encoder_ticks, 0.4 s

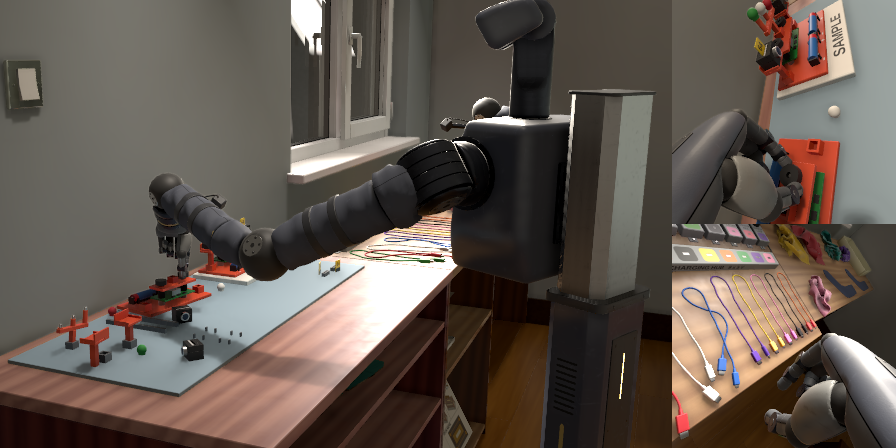R joints 64 66 -45 93 47 -92 49, 572 -498 211, -4 -8 -100, 81 -59 1, 13, tips 15 27 124, 15 66 126, 7 44 74, -10 40 66, -22 39 60. L joints 54 31 -19 58 58 -78 -38, 688 337 75, 0 0 -100, -80 60 0, 7, tips 16 -30 124, 16 -62 126, 7 -44 66, -10 -40 59, -21 -40 53. Torso joints 609. Base. Camera -814 1218 551, 73 -65 -21, -66 -75 2
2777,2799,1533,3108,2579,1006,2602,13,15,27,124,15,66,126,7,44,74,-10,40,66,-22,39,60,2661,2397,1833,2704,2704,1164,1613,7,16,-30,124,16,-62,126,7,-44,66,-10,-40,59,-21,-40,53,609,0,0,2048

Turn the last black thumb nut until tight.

2776,2799,1533,3108,2579,1006,2602,12,15,27,124,15,66,126,6,44,74,-10,40,66,-21,39,60,2663,2398,1833,2709,2704,1160,1616,10,16,-27,124,16,-65,126,7,-44,67,-10,-40,59,-21,-40,53,609,0,0,2048
